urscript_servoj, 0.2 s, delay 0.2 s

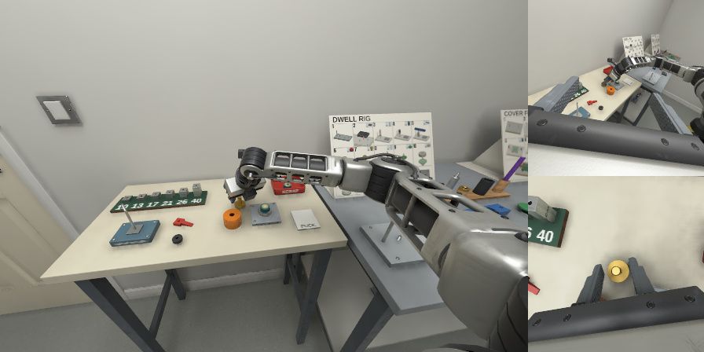R joints 77 42 -81 96 -125 70 53, 581 -180 38, 54 4 -84, 8 -100 0, 40. L joints 53 50 3 94 -58 91 -31, 431 265 355, 25 -95 -19, -97 -25 -1, 110. Torso joints 353. Base. Head -27 31. Camera 121 -41 400, 77 -39 -51, -45 -89 0
servoj([1.3513, 0.7349, -1.4126, 1.6753, -2.1808, 1.2255, 0.9225]) # right
rq_move(163) # right
servoj([0.9286, 0.8700, 0.0559, 1.6321, -1.0173, 1.5874, -0.5439]) # left
rq_move(0) # left
set_torso([0.353])
set_base([0.000, 0.000, 0.0000])
set_head([-0.4669, 0.5336])

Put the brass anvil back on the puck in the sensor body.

servoj([1.3692, 0.7371, -1.4548, 1.6733, -2.1773, 1.1970, 0.9392]) # right
servoj([0.9372, 0.8702, 0.0523, 1.6289, -1.0171, 1.5885, -0.5405]) # left
set_torso([0.351])
set_base([0.000, 0.000, -0.0001])
set_head([-0.4654, 0.5337])
